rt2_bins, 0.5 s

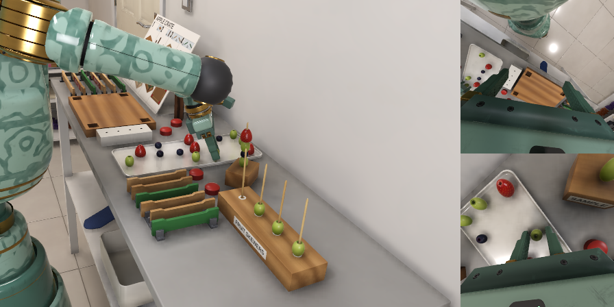R 528 -234 24, 27 -27 -93, -70 -71 0, 33. L 256 138 282, 0 0 -100, 0 100 0, 110. Base. Camera -282 -969 548, 69 58 -43, 67 -74 8

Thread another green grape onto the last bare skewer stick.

0 128 128 127 128 128 128 214 128 128 128 128 128 128 0 128 128 128
